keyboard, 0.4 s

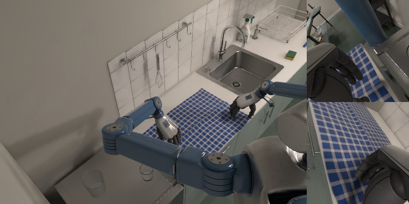R 522 1402 1193, -2 100 0, -100 -2 1, 77, tips 21 15 177, 30 113 178, 5 113 178, -18 114 173, -39 117 155. L -1 1346 946, -1 100 0, -68 -1 73, 43, tips 21 -35 176, 30 -98 178, 6 -99 177, -18 -99 173, -39 -101 155. Camera 1425, -4 72 70, 100 6 0

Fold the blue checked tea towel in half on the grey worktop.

R> a3 r36 w2 e1 x24 thumb 0 10 0 index 0 -12 0 middle 0 -11 0 ring 0 -12 0 little 0 -13 0 L> x1
